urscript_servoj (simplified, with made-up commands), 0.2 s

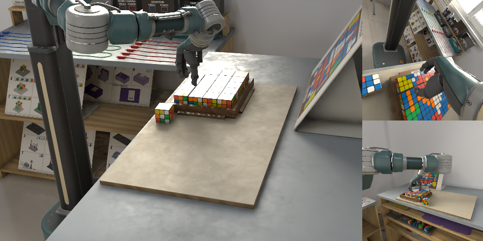R joints 83 45 -91 98 120 -81 -88, 437 -93 95, 0 -1 -100, -72 69 -1, 50, tips 15 14 124, 24 79 125, 7 79 125, -10 40 66, -21 39 60. Torso joints 641. Base. Camera 942 -1360 657, -35 82 -46, 93 36 -6
servoj([1.4405, 0.7874, -1.5964, 1.7057, 2.1016, -1.4218, -1.5324])
rq_move(121)
set_thumb([0.015, 0.014, 0.124])
set_index([0.024, 0.079, 0.125])
set_middle([0.007, 0.079, 0.125])
set_ring([-0.010, 0.040, 0.066])
set_little([-0.021, 0.039, 0.060])
set_torso([0.641])
set_base([0.000, 0.000, 0.0000])

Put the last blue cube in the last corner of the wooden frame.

servoj([1.4398, 1.0136, -1.6078, 1.8286, 2.0954, -1.2845, -1.3796])
rq_move(120)
set_index([0.024, 0.080, 0.125])
set_little([-0.022, 0.039, 0.059])
set_torso([0.639])
set_base([0.000, 0.000, 0.0001])
